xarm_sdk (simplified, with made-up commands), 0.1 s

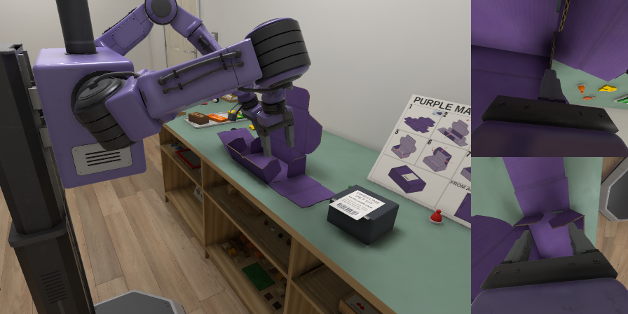R 534 -107 919, 21 0 -98, -98 1 -21, 72. L 615 112 884, 43 -1 -90, 0 100 0, 0. Base. Camera 9 -788 1274, 44 80 -42, 88 -48 1
right.set_servo_cartesian([534.4, -107.1, 919.3, -167.8, 0.3, -90.6])
right.set_gripper_position(653)
left.set_servo_cartesian([615.0, 112.0, 883.8, -179.8, 25.8, 179.8])
left.set_gripper_position(0)
base.move(0.0, 0.0, 0.0)

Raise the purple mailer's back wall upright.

right.set_servo_cartesian([537.5, -112.4, 900.1, -168.0, 0.0, -90.6])
left.set_servo_cartesian([615.0, 112.8, 873.9, -180.0, 25.0, 179.7])
